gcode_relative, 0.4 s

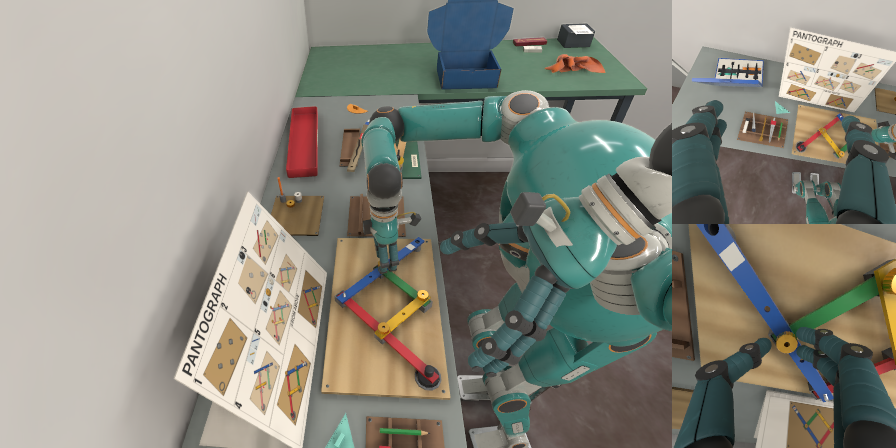R 426 -20 60, 0 0 -100, -19 98 0, 28, tips 0 -23 145, 12 22 146, -12 22 146. L 378 376 435, 68 -2 -73, 3 -100 6, 126, tips 0 75 145, 12 -74 147, -12 -74 147. Base. Camera 505 652 809, 3 -73 -68, -100 2 -6

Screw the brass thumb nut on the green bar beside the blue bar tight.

T1 G91 G1 X1.1 Y0.9 Z0.2 A0.2 B0.0 C49.9 S27.4
